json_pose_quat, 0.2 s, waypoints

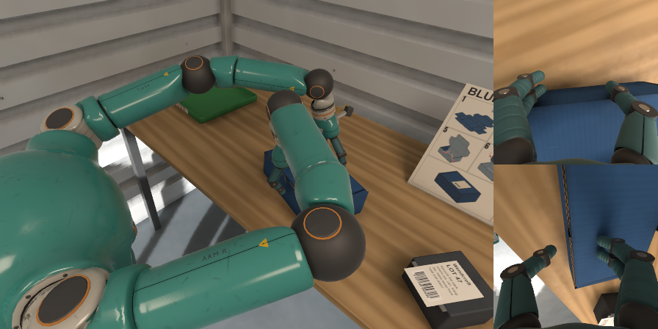R 560 -29 890, 23 1 -97, 97 -1 23, 61, tips 0 -38 145, 12 39 146, -12 40 146. L 732 44 868, 30 -12 -95, -12 -99 8, 92, tips 0 55 146, 12 -54 147, -12 -54 147. Base. Camera 215 -473 1424, 32 68 -65, 90 -43 0
{"right": {"position": [0.560, -0.029, 0.890], "rotation": [0.077, 0.705, 0.700, 0.085], "gripper": 0.061, "thumb": [0.000, -0.038, 0.145], "index": [0.012, 0.039, 0.146], "middle": [-0.012, 0.040, 0.146]}, "left": {"position": [0.732, 0.044, 0.868], "rotation": [0.051, 0.985, -0.054, 0.153], "gripper": 0.092, "thumb": [0.000, 0.055, 0.146], "index": [0.012, -0.054, 0.147], "middle": [-0.012, -0.054, 0.147]}, "base": [0.000, 0.000, 0.000]}

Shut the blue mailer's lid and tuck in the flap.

{"right": {"position": [0.560, -0.030, 0.895], "rotation": [0.072, 0.705, 0.701, 0.079], "gripper": 0.053, "thumb": [0.000, -0.034, 0.145], "index": [0.012, 0.032, 0.147], "middle": [-0.012, 0.032, 0.147]}, "left": {"position": [0.735, 0.045, 0.880], "gripper": 0.083, "thumb": [0.000, 0.047, 0.146], "index": [0.012, -0.047, 0.147], "middle": [-0.012, -0.047, 0.147]}}
